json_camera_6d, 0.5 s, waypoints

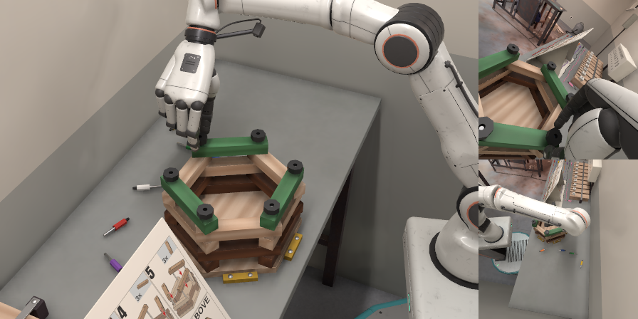R -84 -52 1266, 0 76 65, -31 62 -72, 20, tips 21 38 177, 22 96 178, 9 61 105, -14 58 93, -30 56 85. Base. Camera 969, 0 -76 -65
{"arm": {"position": [-0.084, -0.052, 1.266], "rotation": [0.950, 0.205, -0.238, -0.314, 0.618, -0.721], "gripper": 0.020, "thumb": [0.021, 0.038, 0.177], "index": [0.022, 0.096, 0.178], "middle": [0.009, 0.061, 0.105], "ring": [-0.014, 0.058, 0.093], "little": [-0.030, 0.056, 0.085]}, "base": [0.000, 0.000, 0.000]}

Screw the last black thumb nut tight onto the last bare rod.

{"arm": {"position": [-0.083, -0.052, 1.266], "rotation": [0.841, 0.356, -0.408, -0.541, 0.548, -0.638], "gripper": 0.000, "thumb": [0.022, 0.047, 0.176], "index": [0.023, 0.083, 0.177], "middle": [0.009, 0.061, 0.105], "ring": [-0.014, 0.058, 0.093], "little": [-0.030, 0.056, 0.084]}, "base": [0.000, 0.000, 0.000]}
